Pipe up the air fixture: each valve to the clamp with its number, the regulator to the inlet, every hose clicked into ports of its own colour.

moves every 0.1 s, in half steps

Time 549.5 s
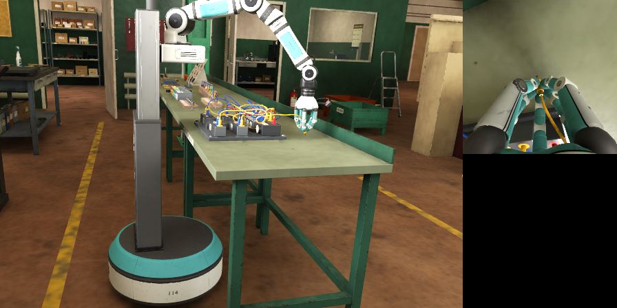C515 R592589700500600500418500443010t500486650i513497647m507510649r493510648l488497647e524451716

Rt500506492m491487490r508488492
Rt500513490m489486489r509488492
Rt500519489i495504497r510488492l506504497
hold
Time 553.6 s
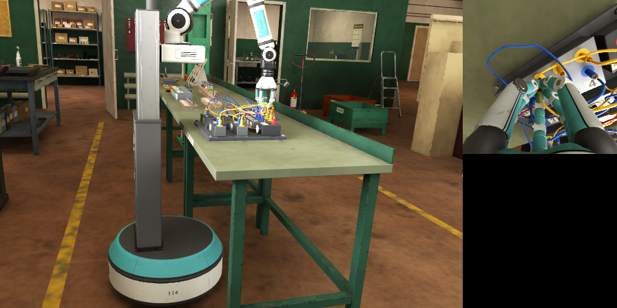C515 R547572735500600500405500469008t500488648i512495646m506510648r492509649l489494648e506416735

R492508501
R494508501
R494508501
R496506500
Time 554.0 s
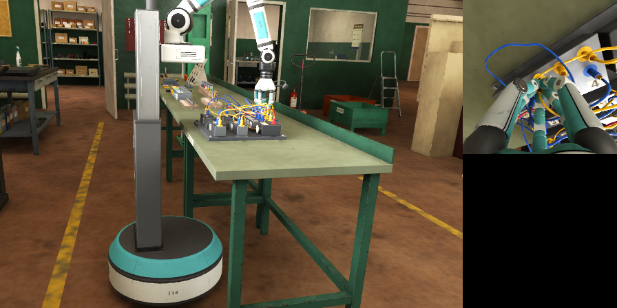C515 R546574735500600500405500469008t500488648i512495646m506510648r492509649l489494648e507417735

R496504500
hold
R498506498
R498508498
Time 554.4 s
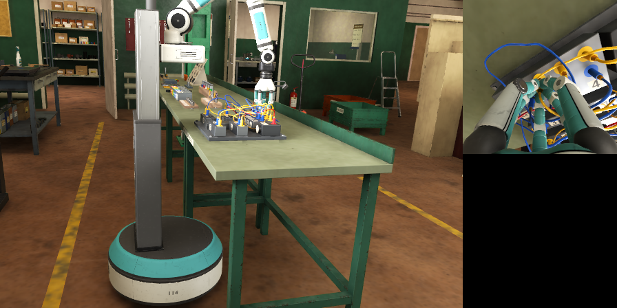C515 R546574735500600500405500469008t500488648i512495646m506510648r492509649l489494648e507417735

R498508500
R498512500
R496512498
R498508498
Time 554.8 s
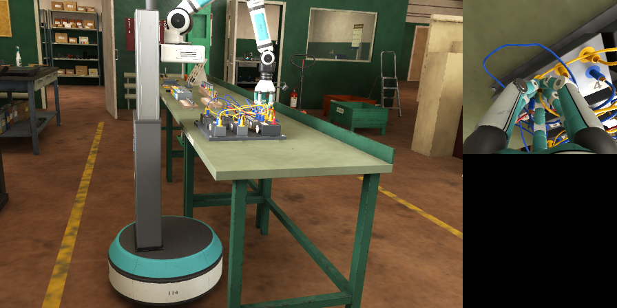C515 R546575735500600500405500469008t500488648i512495646m506510648r492509649l489494648e508418735

hold
hold
Rt500501498i499502501m501499498r501500498l500503499
Rt500497497i503501501m504502497r499503497l496503498
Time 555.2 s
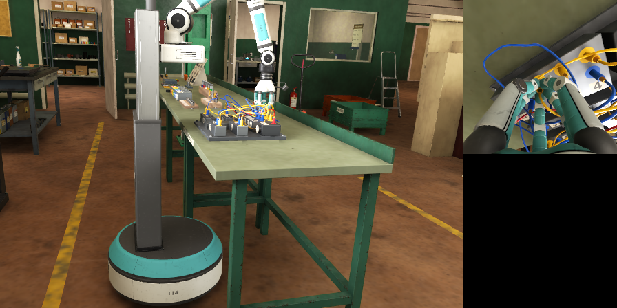C515 R546575735500600500405500469008t500488648i512495646m506510648r493510648l489494648e508418735

R496502500t500493497i507500501m506505497r496506497l492502498
R496498500t500492498m506505497r496506497l492501499
R496490498t500495500m505505498r496506498l491499500
R496484498t500499501i501499500r496505500
